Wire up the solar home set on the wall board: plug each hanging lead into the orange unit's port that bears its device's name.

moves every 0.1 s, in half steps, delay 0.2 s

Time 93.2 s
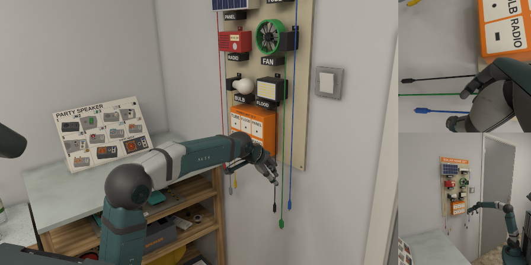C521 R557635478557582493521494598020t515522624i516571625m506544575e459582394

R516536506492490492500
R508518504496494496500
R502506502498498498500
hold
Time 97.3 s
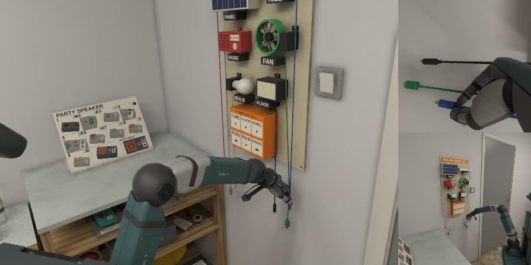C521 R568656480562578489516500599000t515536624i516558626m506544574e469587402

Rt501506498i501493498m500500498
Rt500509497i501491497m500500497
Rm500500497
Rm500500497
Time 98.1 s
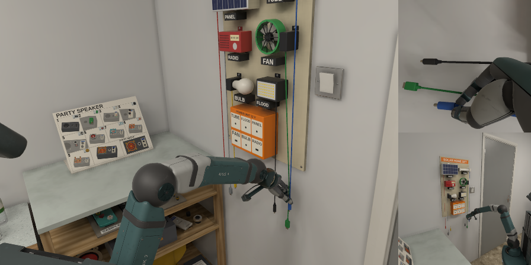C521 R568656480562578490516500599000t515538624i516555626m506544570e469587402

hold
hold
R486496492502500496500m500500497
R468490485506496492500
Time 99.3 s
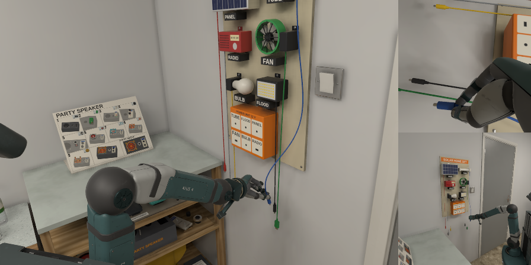C521 R545646477584553512500478597000t515538624i516555626m506545563e449580385

R445462539527484455500
R445462543529486455500
R445462549529488455500
R445460553529488453500
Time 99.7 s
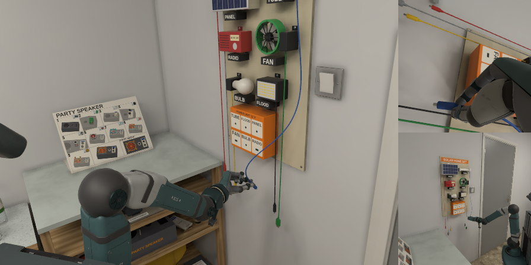C521 R533636484593520530479463590000t515538625i516554626m506545563e447580385

R445456561531490453500
R447452567531494455500
R451446573531496455500
R456440577531500457500
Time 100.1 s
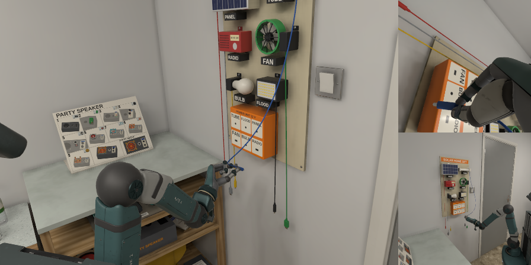C521 R522626494591483538459455579000t515538625i516554626m506545563e453582396

R470436577527502465500
R483434572521504472500
R499440558516506482500
R507450546510504488500
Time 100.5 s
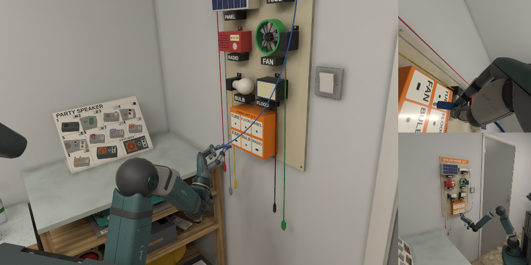C521 R513613509581450531445453569000t514538625i516554626m506545563e458588412

R513462530504504494500
R514474518
R510486508
hold
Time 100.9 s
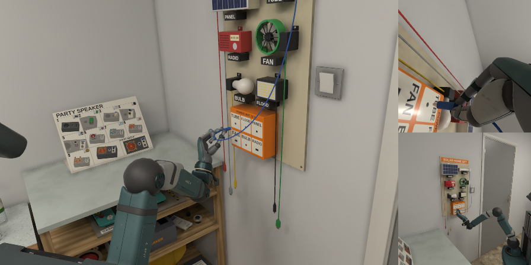C521 R515601518577440523443453568000t514538625i516554626m506545563e460591418

hold
R500500500
hold
R500500500500500500500
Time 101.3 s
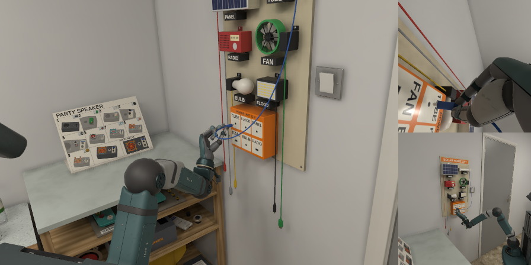C521 R516600519577440523443453568000t514538625i516554626m506545563e460591418

hold
hold
hold
hold
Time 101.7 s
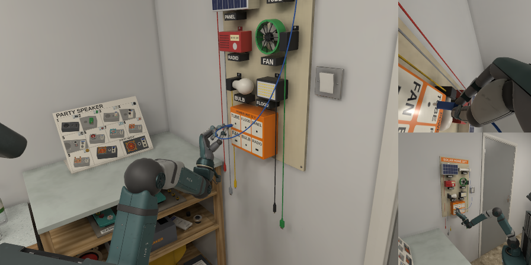C521 R516600519577440523443453568000t514538625i516554626m506545563e460591418

hold
hold
R506498504500502498500
R510496508500504498500
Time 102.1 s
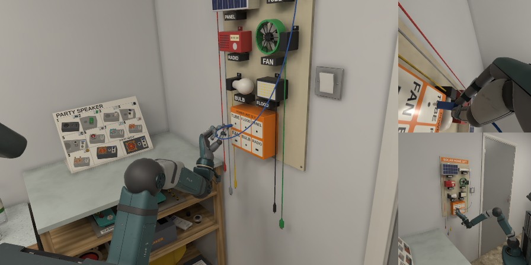C521 R516600519577440523443453568000t514538625i516554626m506545563e460591418

R510498508
R508498504
R510500504
R510502506
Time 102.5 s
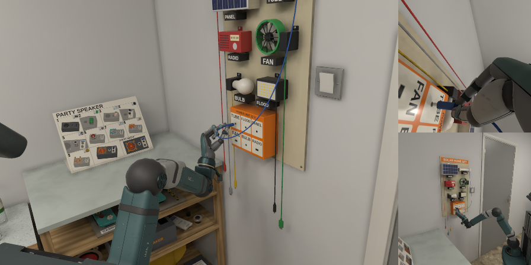C521 R517599520577440522444454569000t514538625i516554626m506545563e461592419

R508502506
hold
hold
hold
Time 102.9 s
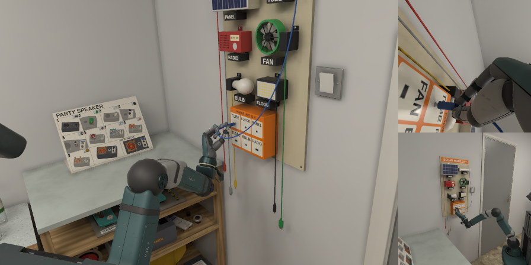C521 R519599521577440522444454569000t513538624i516555626m506545563e462593420

hold
hold
hold
R508504502
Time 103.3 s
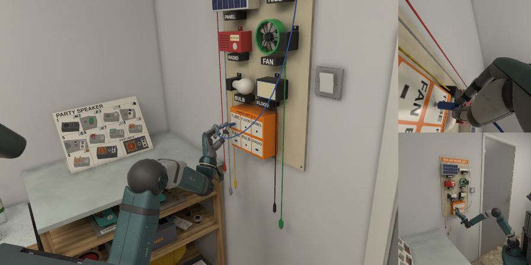C521 R519599521577440522444454569000t513538624i516555626m506545563e462593420

R512506504500500500500
R514506506
R516506508
R518504508500500502500
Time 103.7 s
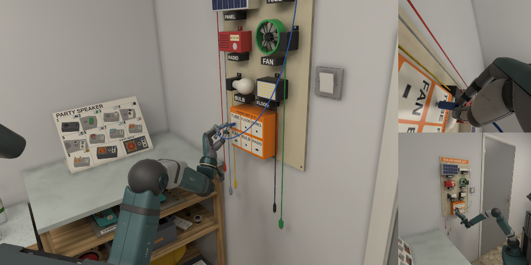C521 R519600521577439521444453569000t513539624i516555626m506545563e462593421

R520506508
R520506508
R516506506t503507498i502490497
R502500500
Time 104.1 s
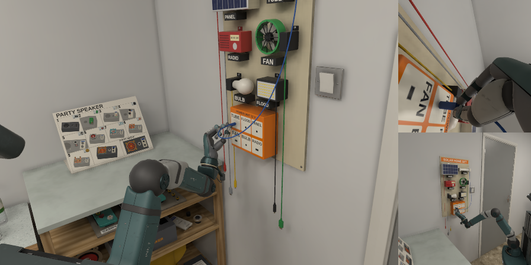C521 R520600522577440521444453568000t513539624i516556626m506545563e463594422

R496498498498500500500m500499502
R496496498t503509497i502489496m500499501
R498498498t502510497i501488496
hold
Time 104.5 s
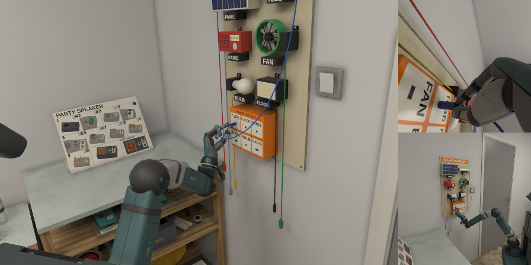C521 R520600522577440521444453568000t514538625i517555626m506544564e463594421

Ri502488496m500501499
hold
hold
hold
Rt501505498i500495498m500499502
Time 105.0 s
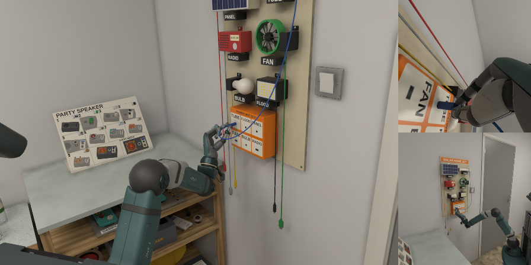C521 R520600522577440521444453568000t515538625i517555626m506545563e462593421

Rt501493499i499507499m500500506
Rt501486500i499516500m500497507
Rt500485500i499517500m500499507
Ri499511500m500500505
Rt500496500m500500502
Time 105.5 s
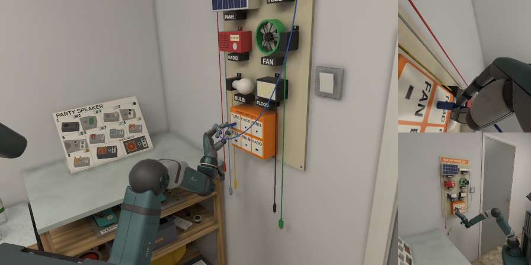C521 R520600521577440521444453568005t515532624i516560625m506544569e462593421

Rm500500502
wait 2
R498500500
R494508498
R490516496
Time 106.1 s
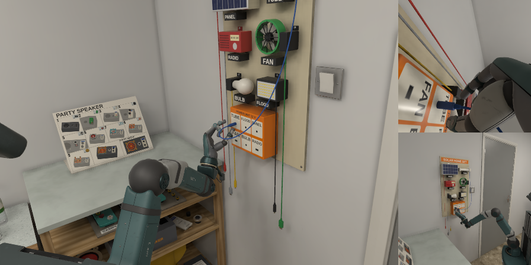C521 R520600521577440521444453568020t515522625i515571625m507543574e462593421

R486528496500498500500
R482536494
R480552490498496502500
R486566484492494506500
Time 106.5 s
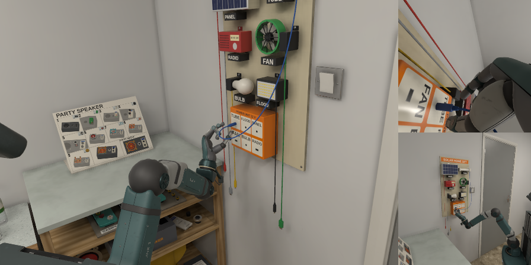C521 R518603521577440522444453568020t515522625i515571625m507543574e462594421

R499580474484494516500
R515586464477492526500
R531580457471492537500
R543568455467496543500
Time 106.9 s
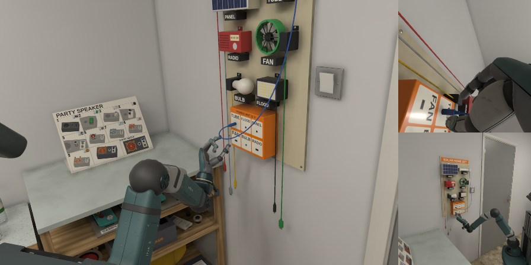C521 R515617518579446528444454569020t515522625i515571625m507543574e462594422

R551554457465500545500
R553544459465502547500
R553538463465504549500
R553534467467506549500
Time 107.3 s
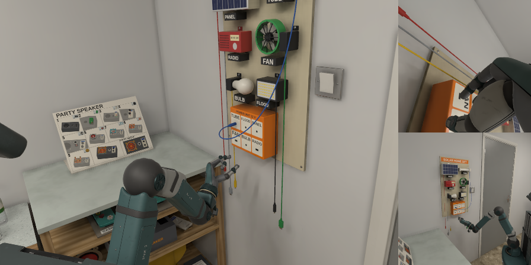C521 R523633510589478540454456577020t515522625i515571625m507543574e461588412

R551532471467510547500
R549530473467510547500
R547528473467512547500
R548528475465514547500
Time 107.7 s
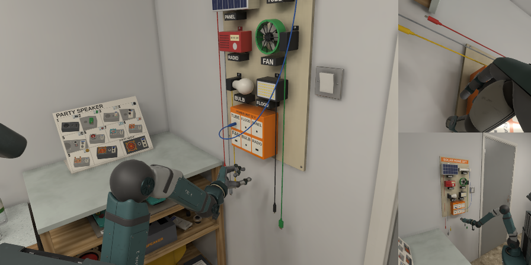C521 R534642503591518537472463589020t515522625i515571625m507543574e457584400

R548528479465514547500
R546526481467514547500
R540526483471514541500
R532522485475512535500
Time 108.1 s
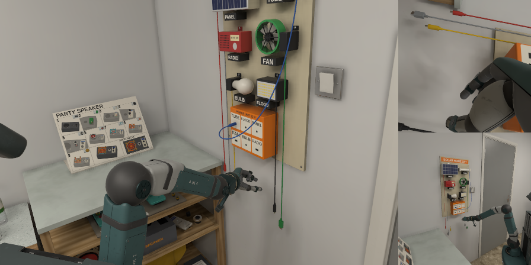C521 R543649497582554520490480597020t515522625i515571625m507543574e457583397

R526518489481510526500
R518512494486506518500
R510506496492504510500
hold
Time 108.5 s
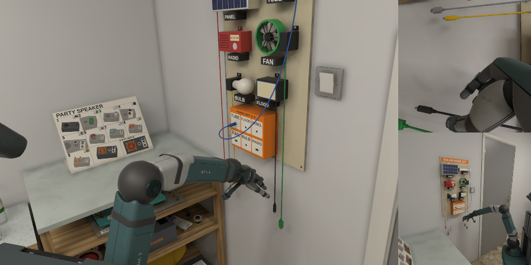C521 R550655493565576500503498600020t515522625i515571625m507543574e463586402

hold
hold
R502514502t500506500i500495500
R506528504
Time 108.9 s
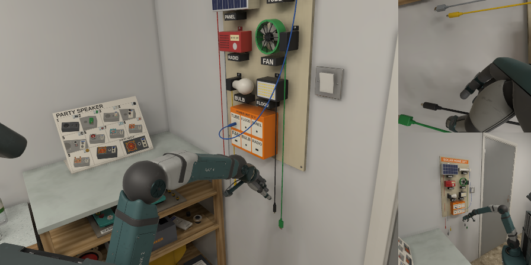C521 R551655493562578497504500600020t515522625i515571625m507543574e464586403

R514544508i500495500
R520550510500502500500t500503499
R522544510t500507498i501493498m500500498
R520530506t500499500i500499500m499500500
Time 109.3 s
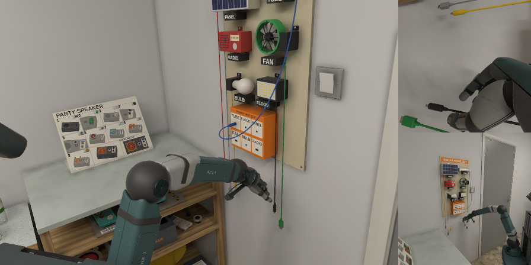C521 R553662494563578497504500600012t515528625i515567625m507543574e467588406

R518518502500502500500t500498501m500500501
R514510500
R508504500
hold
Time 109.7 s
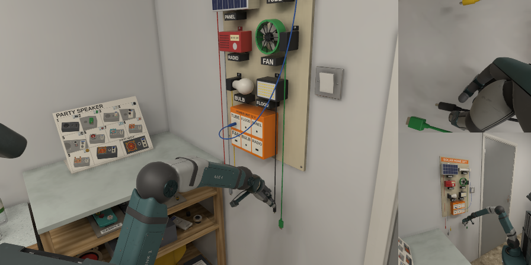C521 R557668495562578496506501600011t515529624i515565625m506543574e471590409

hold
hold
R500498500t500506500i500495500
R502498500502500500500
Rt500506500i500495500
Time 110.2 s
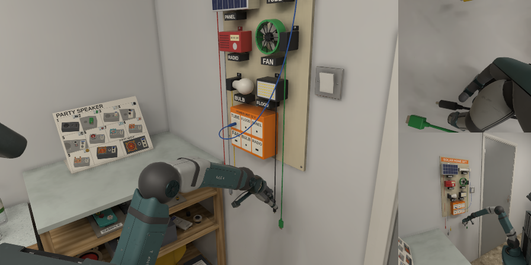C521 R558668495562578496506501600010t515529625i515564625m507543575e471590409

R500500498500500500500t500506500i501495500
Rt500505500i501495500
Rt500505500i501495500
Rt500506500i501494500
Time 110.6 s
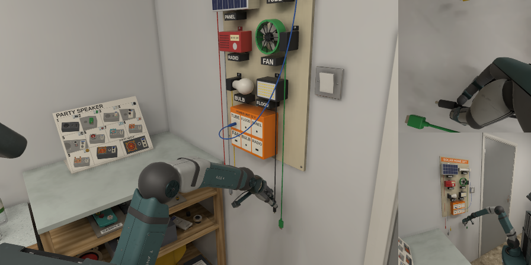C521 R558668495563578496506500600000t515536625i516559626m507543575e471590409

Rt500504498i500496498m500500499
Rt501508497i501493497m500500497
R500500500
Rt501509498i501492498m500500497
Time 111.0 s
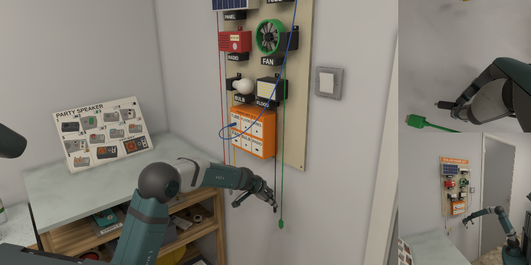C521 R558668495563578496506500600000t515538625i516556626m507543574e471590409

Rm500500497
Rm500500497
Rt500507498i501493498m500500497
R500498500502500498500m500500497
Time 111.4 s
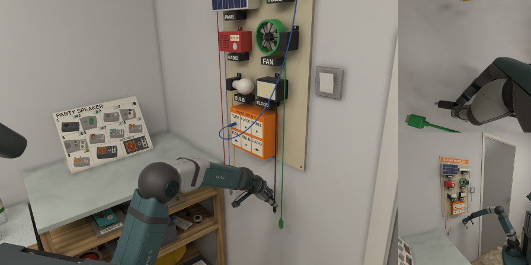C521 R558668495563578496506500600000t515539625i516556626m507543570e471590409

R492492498506498494500m500501498
R484484496510496488500t501507498
R476472496514494480500
R468466495517492472500
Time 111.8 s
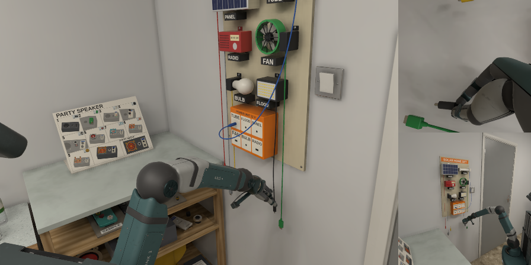C521 R557667495565576499505497600000t515539625i516556626m507544567e470590408

R460458495523490466500
R454452495527490461500
R454450495527490461500
R452450495527490459500t501508498i501492498
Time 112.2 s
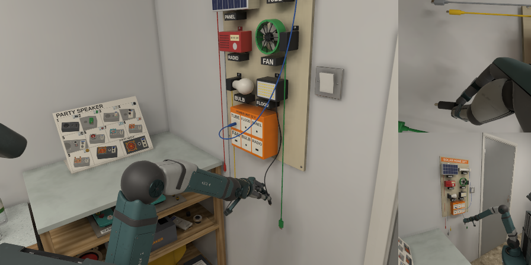C521 R549657494581556516495480598000t515539625i516556626m507544567e461584400

R452450497527490459500t501509497i501491497
R452450499527492459500t501510497i502490497m500500498
R454452501527492459500t501511496i502489496m500500497
R454450501529494457500t501512496i502488496
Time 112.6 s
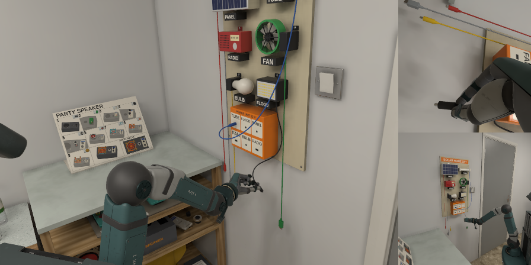C521 R539645494592527530480465592000t515539625i516556626m507544566e456583397

R452446505529494457500t502513496
R452444509529496457500i502488496m500501499
R454442513529498459500
R456438515529498459500
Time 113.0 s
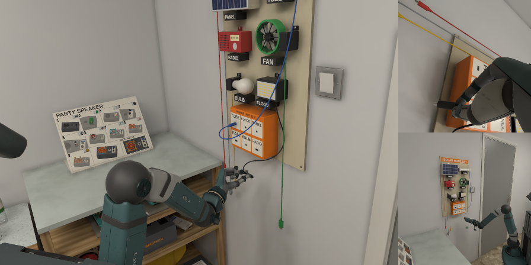C521 R531634495593496535466456583000t515539625i516556626m507544564e456583398

R460430523529502459500
R467424529529504459500
R481422534527506465500
R493424536521506474500
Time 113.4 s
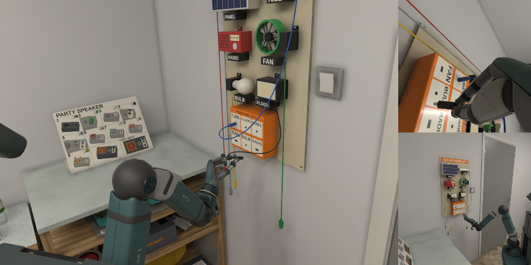C521 R522619498587462531453452574000t515539625i516556626m507545563e458585404

R505434534514506482500
R513448528510504490500
R516464522504502496500
R514476514t501509497i501490497
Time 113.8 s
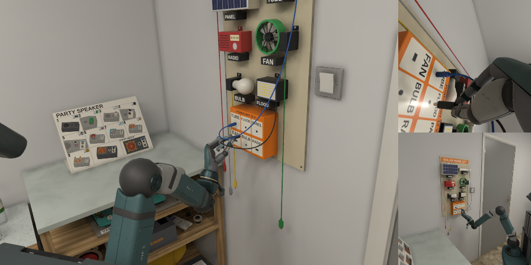C521 R521604504580444521448451569000t515539625i516556626m507545563e460588410

R508486506t501507498i501493498m500499501
R504496502500500500500m500499502
Rm500499503
hold
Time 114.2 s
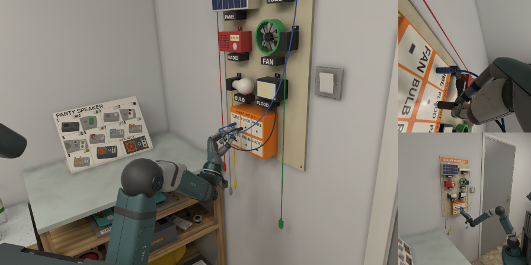C521 R524599506580443520448450569000t515539625i516556626m507545564e461588411

hold
hold
hold
hold
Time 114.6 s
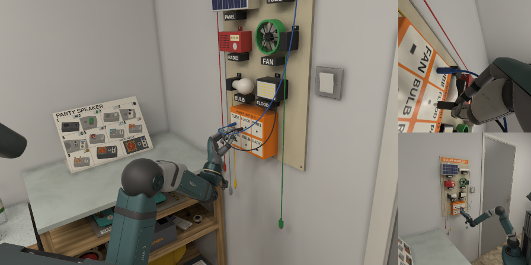C521 R524599507580443520448450569000t515539625i516556626m507544566e461588411

hold
hold
hold
hold
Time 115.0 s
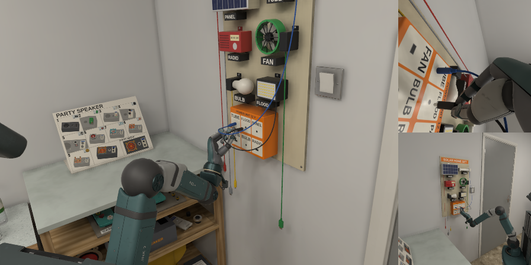C521 R524599507580443520448450569000t515539625i516556626m507544566e461588411

R502500504504498500500
R504500506508496500500
R506502506510496500500
R508500506510496500500
R508500506
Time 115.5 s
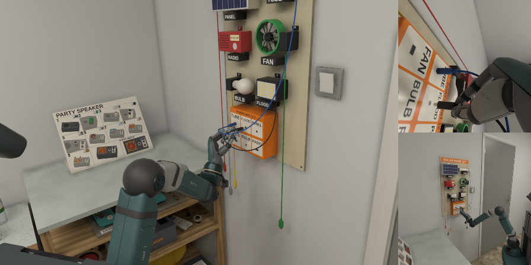C521 R524599507580443519447448567000t515539625i516556626m507544566e462589413

R508500506
R508500506
R510502506
Rt502508497i501491497
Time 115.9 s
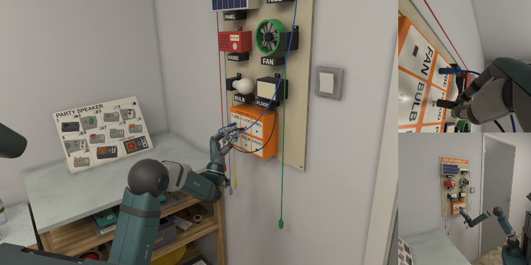C521 R526599508579442518445446564000t515539625i516556626m507544566e463591415

Rt502509497i501490497
Rt503510497i502489496m500500499
Rt503511497i502488496m500501498
Rt503512496i502486495m500500497
